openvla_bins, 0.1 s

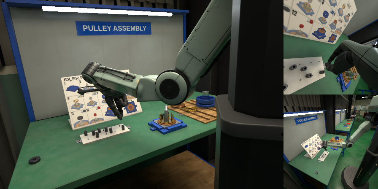R -106 98 829, 32 93 20, 25 -29 92, 1, tips 19 41 148, 22 68 150, 8 53 80, -13 49 72. Base. Camera 352, -7 -97 -23

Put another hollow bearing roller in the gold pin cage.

142 118 126 128 126 128 0 128 128 128 128 128 128 128 128 128 128 128 128 128 128 128
